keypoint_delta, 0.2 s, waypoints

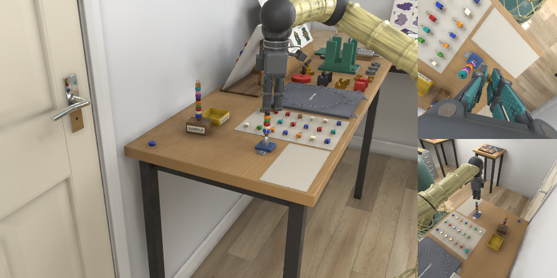R 168 407 1070, 0 100 0, -7 0 -100, 11. Base. Camera 569, 0 43 90, 100 1 0

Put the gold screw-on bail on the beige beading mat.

R510570430499500489501500511 B500500500
